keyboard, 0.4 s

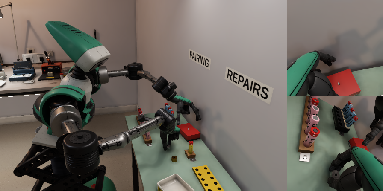R 95 588 812, 0 100 -1, 33 1 95, 14, tips 15 31 124, 24 58 125, 6 64 125, -10 43 56, -22 42 51. L 211 518 920, 18 88 -44, -93 1 -36, 96, tips 16 10 124, 24 -105 124, 6 -101 126, -10 -39 65, -22 -39 59. Base. Camera 1402, 0 39 92, 100 1 0

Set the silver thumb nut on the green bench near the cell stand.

R> x14 thumb 0 -6 1 index 0 2 1 middle 0 3 1 L> x3 thumb 0 -7 2 index 0 5 1 middle 0 4 0 ring 0 -1 1
